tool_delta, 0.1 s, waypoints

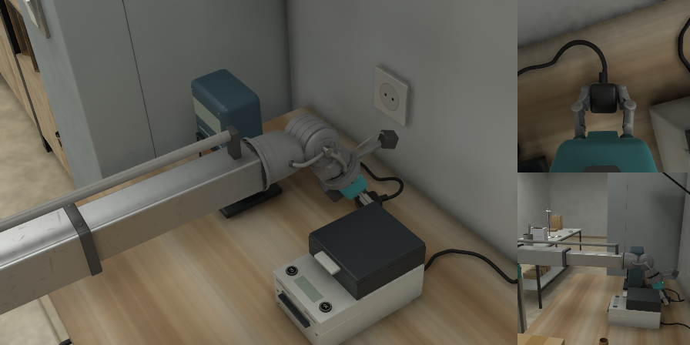R 130 806 902, 50 85 17, 31 1 -95, 35. Camera 838, -5 63 78, 100 8 0

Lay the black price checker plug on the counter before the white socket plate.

R502498487501512500466
